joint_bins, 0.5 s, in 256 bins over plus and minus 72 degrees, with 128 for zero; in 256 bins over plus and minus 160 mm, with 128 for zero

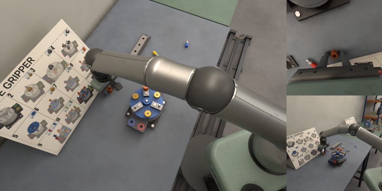R joints -56 61 -19 59 19 63 5, 504 499 18, 0 0 -100, -54 84 0, 38. Torso joints 523. Base. Camera 155 464 686, 37 -14 -92, -34 -94 1

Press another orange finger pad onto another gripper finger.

128 128 128 128 128 128 128 1 128 128 128 128
